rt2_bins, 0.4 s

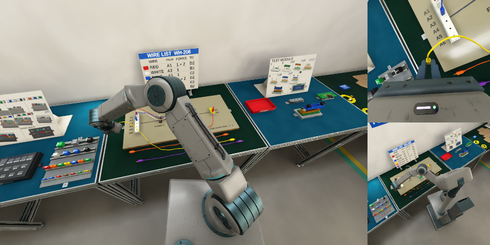R 430 558 981, 36 19 -91, -16 -95 -27, 11. Base. Camera -1 152 1604, 62 2 -78, 3 -100 0

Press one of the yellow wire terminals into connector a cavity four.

0 171 104 129 99 90 163 243 128 128 128
